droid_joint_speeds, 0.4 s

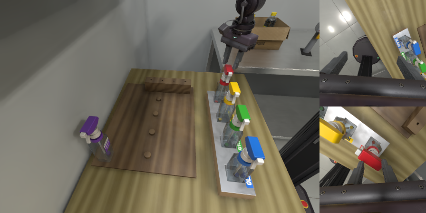R joints 61 142 -93 139 -59 -1 -79, 117 -463 233, 0 0 -100, -25 -97 0, 38. L joints 146 -8 -135 98 -28 49 -159, 441 -51 385, 0 0 -100, 0 -100 0, 110. Torso joints 918. Base. Camera 723 -284 562, -52 -49 -70, -67 74 -2

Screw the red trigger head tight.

[-0.17, -0.08, -0.09, -0.05, 0.24, -0.05, -1.74, 0.65, -0.01, 0.00, 0.00, 0.00, 0.00, -0.01, 0.00, 0.00, 0.004, 0.000, 0.000, 0.000]
